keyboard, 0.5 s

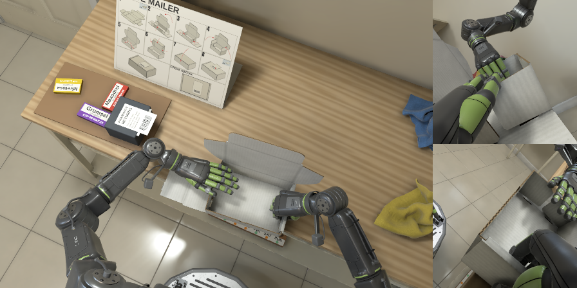R 204 1232 253, 6 100 -3, -97 7 22, 5, tips 17 36 123, 21 56 126, 4 55 124, -12 54 119, -26 52 109. L -23 1249 342, 46 84 -28, -82 52 24, 27, tips 49 -106 74, 26 -143 97, 4 -153 102, -18 -145 98, -40 -120 87. Base. Camera 2058, 0 93 37, 100 0 0

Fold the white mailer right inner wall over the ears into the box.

R> d8 r52 w3 i2 e4 j5 z19 thumb -1 -8 1 index 1 10 0 middle 0 9 1 ring -1 11 2 little -1 15 0 L> z2 thumb -1 0 1 little 0 0 1
